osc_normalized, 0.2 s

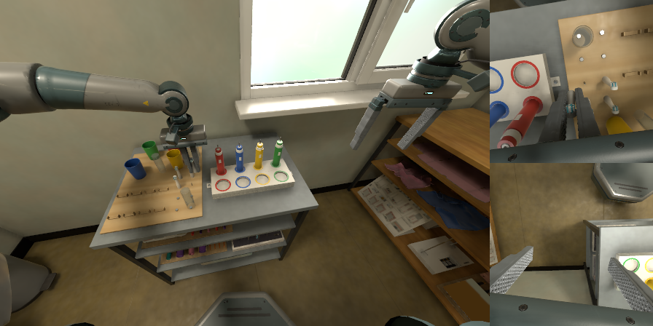R 497 -387 1039, 0 0 -100, 0 100 0, 128. L 554 177 891, 0 1 -100, -18 98 0, 14. Base. Camera 136 -2 1324, 71 -1 -70, -2 -100 0

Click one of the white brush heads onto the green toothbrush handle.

[0.000, 0.000, 0.000, 0.000, 0.000, 0.000, -1.00, 0.011, -0.264, 0.111, 0.000, 0.000, 0.000, 1.00, 0.000, 0.000, 0.000]
